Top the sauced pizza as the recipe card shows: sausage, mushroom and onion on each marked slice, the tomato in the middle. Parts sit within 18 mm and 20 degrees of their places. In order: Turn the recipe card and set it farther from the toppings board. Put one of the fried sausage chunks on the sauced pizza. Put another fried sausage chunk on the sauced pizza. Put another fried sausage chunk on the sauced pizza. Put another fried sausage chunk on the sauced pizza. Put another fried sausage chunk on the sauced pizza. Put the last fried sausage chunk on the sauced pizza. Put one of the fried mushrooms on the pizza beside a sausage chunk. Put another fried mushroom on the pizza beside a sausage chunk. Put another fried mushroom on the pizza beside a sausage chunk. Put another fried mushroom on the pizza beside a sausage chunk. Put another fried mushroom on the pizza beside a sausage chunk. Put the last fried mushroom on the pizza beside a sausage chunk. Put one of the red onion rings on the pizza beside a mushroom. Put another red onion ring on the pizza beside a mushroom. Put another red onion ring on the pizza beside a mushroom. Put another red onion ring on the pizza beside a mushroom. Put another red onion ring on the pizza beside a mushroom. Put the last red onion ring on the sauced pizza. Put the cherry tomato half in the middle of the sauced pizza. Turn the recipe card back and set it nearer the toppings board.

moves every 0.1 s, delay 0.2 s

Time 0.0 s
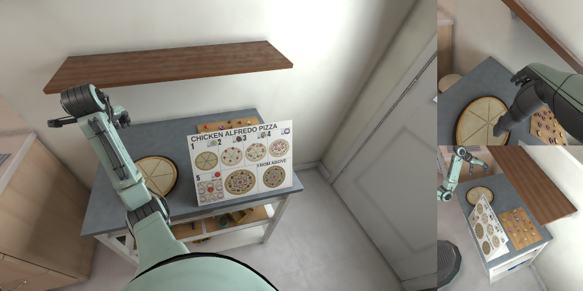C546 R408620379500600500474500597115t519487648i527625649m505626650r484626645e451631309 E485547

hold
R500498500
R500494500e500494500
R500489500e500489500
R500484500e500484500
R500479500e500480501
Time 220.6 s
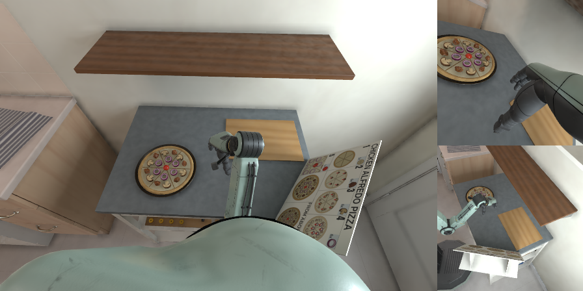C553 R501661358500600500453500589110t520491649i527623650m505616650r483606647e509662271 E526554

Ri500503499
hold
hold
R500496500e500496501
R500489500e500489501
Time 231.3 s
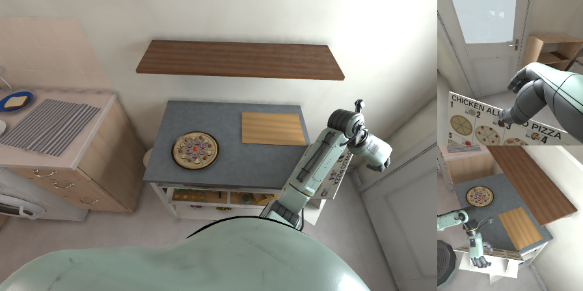C553 R634646355531587539579500439060t519517648i527595650m505596650r484597645e543645293 E526554

R493511500t500503500m500499500
R488521501t500507500i500496500m500498500r500494500
R488526504t500502500m500497500r500498500
R490526506t500504500i500495500m500494500r500496500
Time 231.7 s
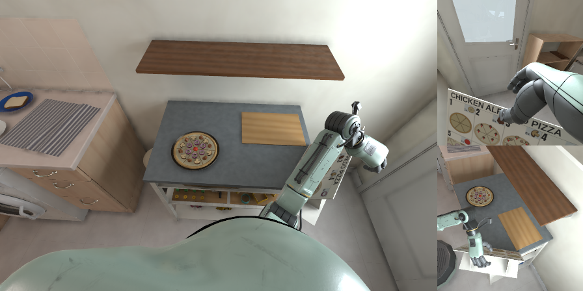C553 R632650355531587539579500439057t519519649i527594650m505595650r484595645e542646292 E526554

R492524506t500503500i500495500m500492500r500495500
R494520504i500495500m500495500
R497511502t500503500i500494500m500495500r500495500
Rt500504500m500496500r500495500
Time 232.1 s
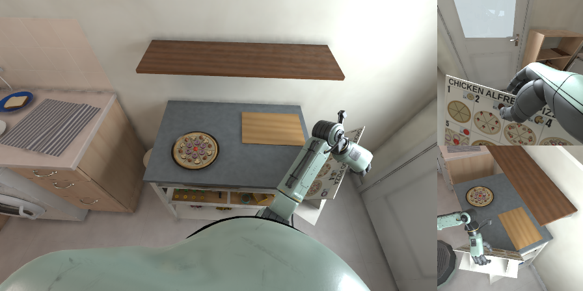C553 R628661358531587539579500438045t520523649i527588650m505588650r484589645e537650289 E526554

hold
Rt500504500i500497500m500496500r500496500
Rt500504500i500495500m500495500r500495500
Rt500504500i500494500m500495500r500495500
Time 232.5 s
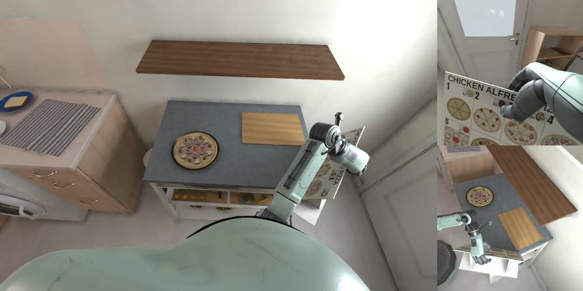C553 R627663358531587539579500439037t520527649i527583650m505583650r484583645e536651289 E526554

Rt500504500i500494500m500495500r500495500
Rt500504500i500494500m500495500r500495500
Rt500504500i500494500m500495500r500495500
Rt500505500i500494500m500495500r500495500
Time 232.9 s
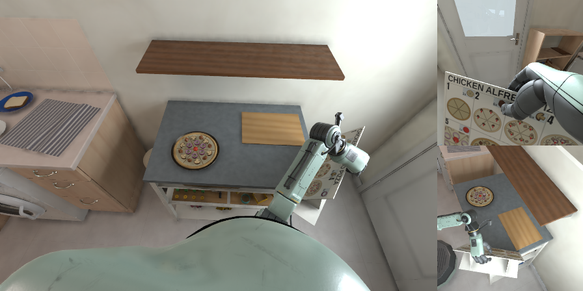C553 R627662358531587539579500439026t520532649i527576650m505577650r484577645e536651289 E526554

Rt500505500i500494500m500495500r500495500
Rt499505500i500494500m500495500r500495500
Rt499505500i500494500m500495500r500495500
Rt500505500i500494500m500495500r500495500
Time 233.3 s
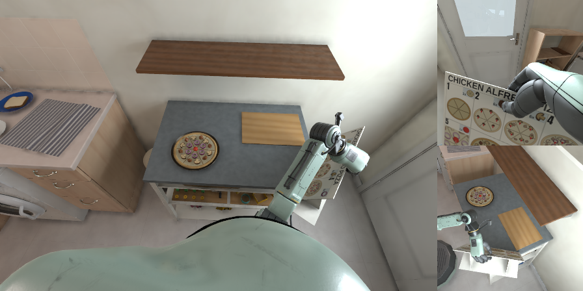C553 R627662358531587539579500439013t520537649i527568650m505570650r484571645e536651289 E526554

Rt500502500i500498499m500495500r500495500
Rt500504499i500494498m500499499r500494500
Rt501511497i500491497m500499499r500494500
Rt501517494i500489496m500498498
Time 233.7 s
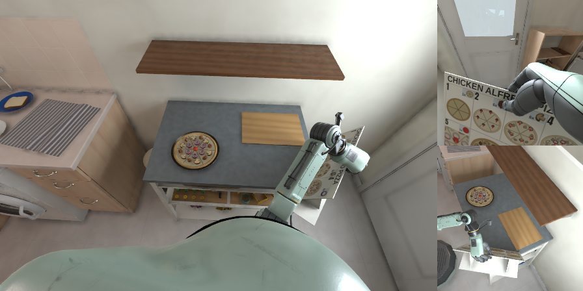C553 R627662358531587540579500439007t519539649i527565651m505564650r484565646e536651289 E526554

Rt502519493i499487495m500497498
Rt502519494m500497499r500498500
R500500500
R499499501
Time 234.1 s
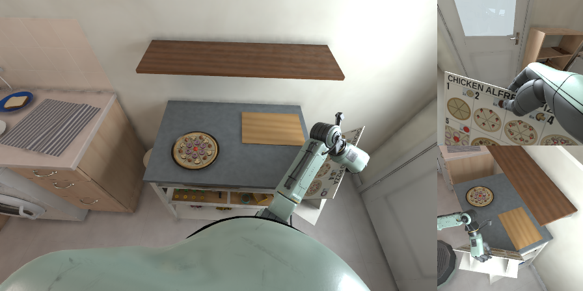C553 R627662358530587540579501439002t520542648i527564650m505562648r484559646e536651289 E526554

R494496504
R488493509
R480488516
R473485522
R469485525t501516495i500487496m500498499
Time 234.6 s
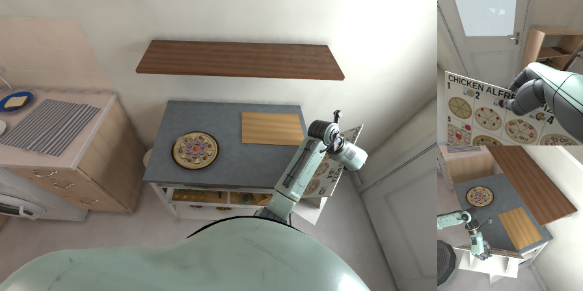C553 R625661360530587540579501439000t520543648i526564650m505561648r484558646e535650290 E526554

R469486524r500497498
R475487518
R484486512
R492483506t502518494m500497499
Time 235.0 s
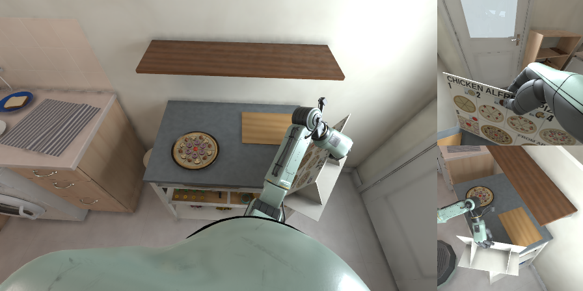C553 R612655370531587539579500438000t519544648i527562650m505562648r484559646e531648296 E526554

R498481502
R500481500
R500484499
R500491499
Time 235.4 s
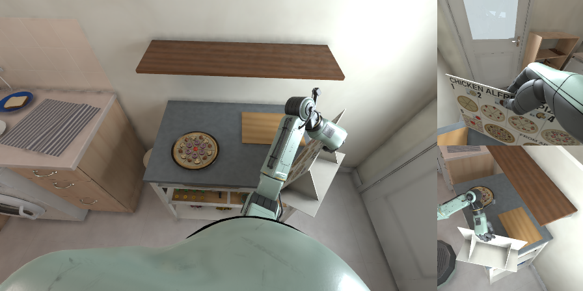C553 R607648374531587539579500438000t519544648i527562650m505561648r483558645e531645301 E526554

hold
hold
R500499500
hold
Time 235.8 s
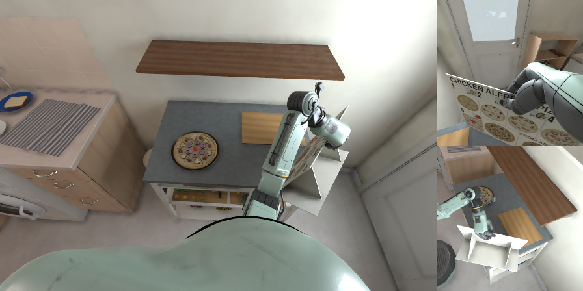C553 R607644373531587539579500439000t519544648i527562650m505561648r483558645e532644302 E526554

R499498498500498500500
R498498497500497500500
R498499494500495500500
R497500492500493500500
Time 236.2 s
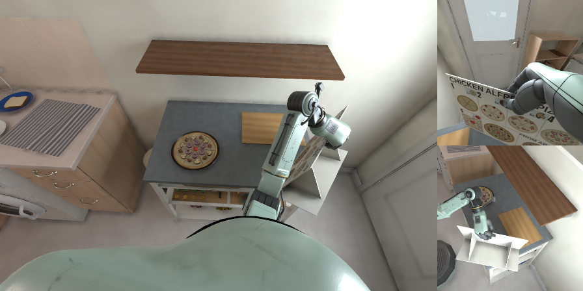C553 R607644373530587540580500439000t519544648i527562650m505561648r483558645e532644302 E526554

R496499489500491500500
R496498487500488500500
R495499485500486500500
R494500484500485500500
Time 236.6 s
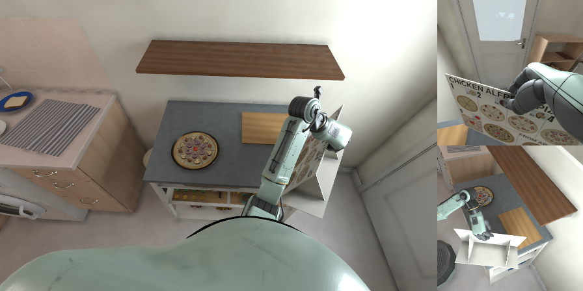C553 R606644370526587543585500448000t520544648i527562650m505561648r483558645e531648297 E526554

R494499485500485500500
R493499486500485501500
R493499487500485500500t501517494m501497498r501498499
R493499487500484500500
